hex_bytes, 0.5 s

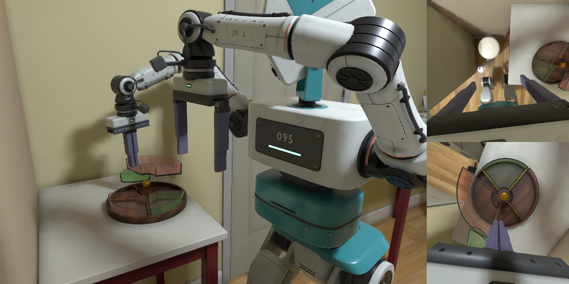R -270 349 957, 3 100 4, -69 5 -73, 3. L -29 209 613, 0 100 0, -61 0 79, 128. Base. Camera 471, 0 28 96, 100 0 0

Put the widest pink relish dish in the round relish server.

84C7688097FC827A3AFFF800800800800800800000800800800
